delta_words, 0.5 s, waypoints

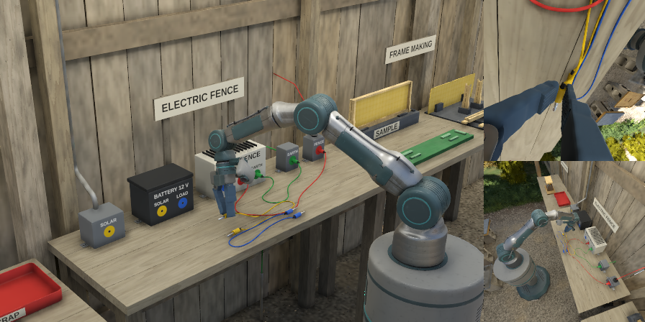R -41 1048 1941, 9 92 -39, 69 -34 -64, 12. Base. Camera 1111, 0 40 92, 100 0 0

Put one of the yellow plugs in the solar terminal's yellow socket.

R right 0 close 9 B523555500
